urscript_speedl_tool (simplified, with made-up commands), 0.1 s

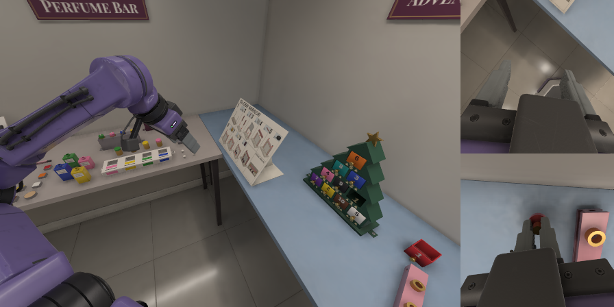R 823 558 58, 19 97 14, 60 0 -80, 12. L -129 268 387, 28 88 37, 80 0 -60, 72. Base. Camera 1468, 0 62 78, 100 0 0

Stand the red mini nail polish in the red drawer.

right: speedl(in_tool([-0.026, -0.200, -0.093, -0.04, 0.00, 0.19]), a=5)
right: rq_move(229)
left: speedl(in_tool([0.000, 0.000, 0.000, 0.00, 0.00, 0.00]), a=5)
left: rq_move(59)
set_base([0.000, 0.000, 0.00])
